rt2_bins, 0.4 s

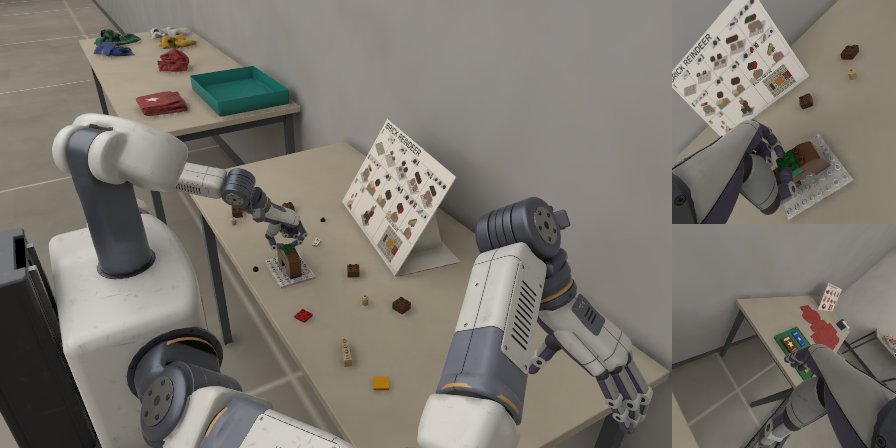R 497 -439 329, 0 0 -100, 42 -91 0, 96, tips 15 -12 123, 21 106 124, 4 106 125, -13 107 122, -28 104 102. L 447 377 69, 0 0 -100, -100 10 0, 8, tips 18 -31 106, 18 -62 108, 7 -45 63, -10 -43 56, -22 -42 51. Base. Camera 25 -700 853, 39 75 -53, 88 -48 -2

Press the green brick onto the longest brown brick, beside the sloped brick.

0 128 128 128 128 128 128 0 128 128 128 128 128 128 128 128 128 128 128 128 128 128 128 127 128 122 128 128 128 255 128 128 128 128 128 128 128 128 128 128 128 128 128 128 128 128 128 128
